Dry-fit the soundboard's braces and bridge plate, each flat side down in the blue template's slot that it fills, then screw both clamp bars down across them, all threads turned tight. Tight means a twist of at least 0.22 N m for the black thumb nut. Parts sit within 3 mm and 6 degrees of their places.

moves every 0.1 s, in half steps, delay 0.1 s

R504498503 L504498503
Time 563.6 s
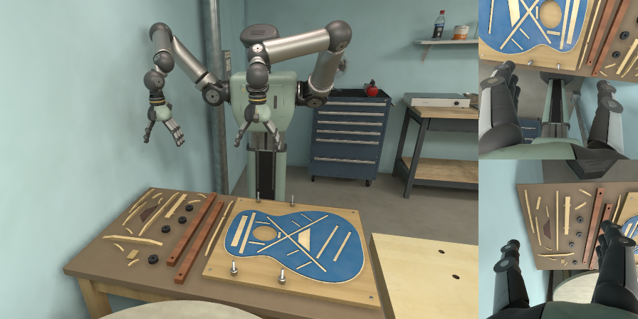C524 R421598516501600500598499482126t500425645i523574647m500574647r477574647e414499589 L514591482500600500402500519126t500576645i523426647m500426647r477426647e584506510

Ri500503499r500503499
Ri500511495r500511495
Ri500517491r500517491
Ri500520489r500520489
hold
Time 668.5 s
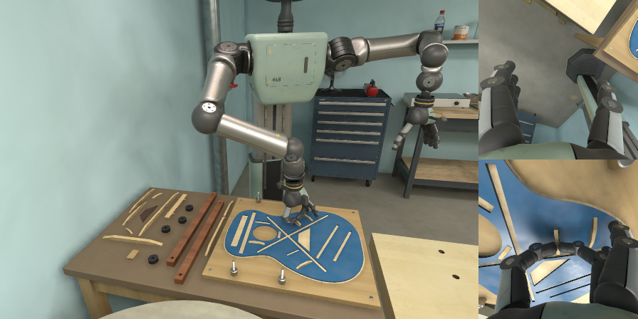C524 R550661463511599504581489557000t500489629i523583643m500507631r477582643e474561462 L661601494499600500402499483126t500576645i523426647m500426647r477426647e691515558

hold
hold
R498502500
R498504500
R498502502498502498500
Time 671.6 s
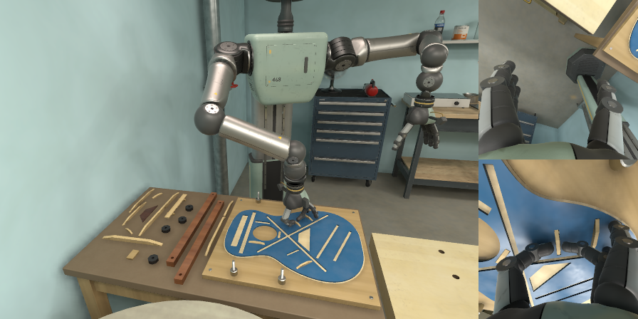C524 R550663463509599507582489556011t500484629i523583643m500513631r477583642e475562462 L661601494499600500402499483126t500576645i523426647m500426647r477426647e691515558

Rr500500501
Rr500502501
R494490501i500508495m500502500r500504499e501490496
R488478502500502500500i500513492r500512493e493482493
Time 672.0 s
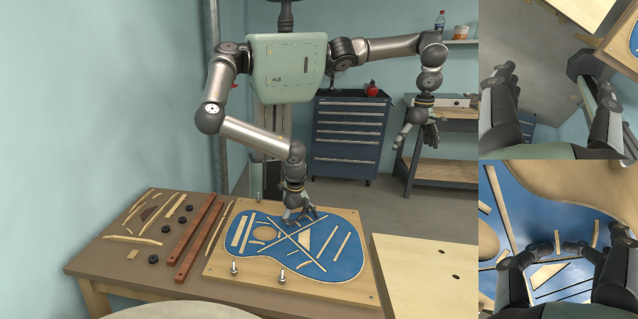C524 R550662463509599507582489556011t500484629i523583643m500513631r477584642e476562462 L661601494499600500402499483126t500576645i523426647m500426647r477426647e691515558

R470468502500512500500i500513491m500501500r500514490
R442468503500524500500i500511492r500513491
R416476503500538500500i500509493r500509493
R398488503500550500500
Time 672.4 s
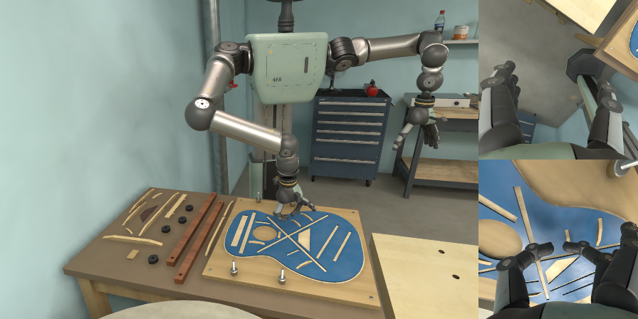C524 R542656463509599506588489546012t500484629i523597634m500514631r477598633e468558462 L661601494499600500402499483126t500576645i523426647m500426647r477426647e691515558

R391496502500556500500r500503498
R389498502500558500500i500502498
R390500504500558498500i500501499r500501499
R391500502500558498500e407474558
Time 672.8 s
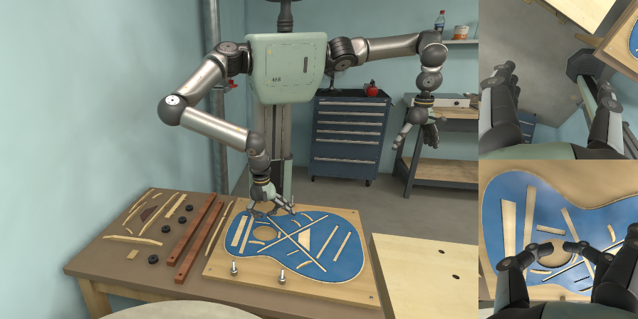C524 R519655463511599502599489506012t500484629i523602630m500514631r477602630e446556471 L661601494499600500402499483126t500576645i523426647m500426647r477426647e691515558

R389500502500558500500r500502498
R394498503500556500500
R394500503500556500500
R390500504498558500500
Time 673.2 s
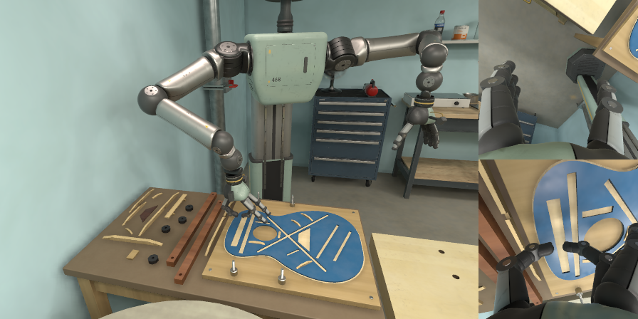C524 R493656463511599496590489458012t500484629i523602629m500514631r477601631e423549488 L661601494499600500402499483126t500576645i523426647m500426647r477426647e691515558

R391500502498556500500
R391500502500556500500
R392500504500556500500
R391498502498558500500
